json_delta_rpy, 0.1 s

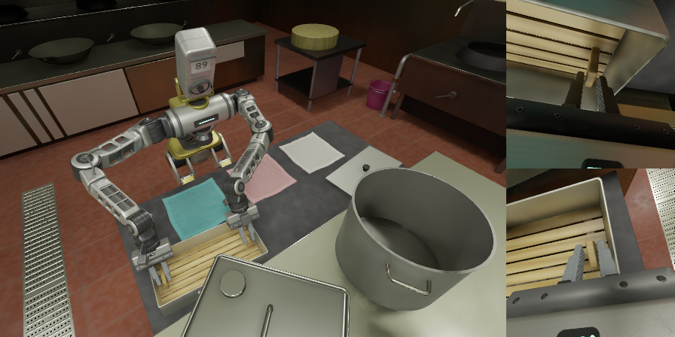R 565 -413 67, 47 -5 -88, -11 -99 0, 22. L 598 -107 65, 47 -5 -88, 11 99 0, 22. Base. Camera 1029 -365 892, -61 40 -69, 56 83 -1

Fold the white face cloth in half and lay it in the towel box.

{"right": {"position": {"x": -0.6, "y": 5.9, "z": 13.6}, "rotation": {"roll": 0.8, "pitch": 0.4, "yaw": -1.5}, "grip": 0.23}, "left": {"position": {"x": -0.4, "y": 5.3, "z": 13.8}, "rotation": {"roll": -0.1, "pitch": -0.1, "yaw": 0.9}, "grip": 0.23}}
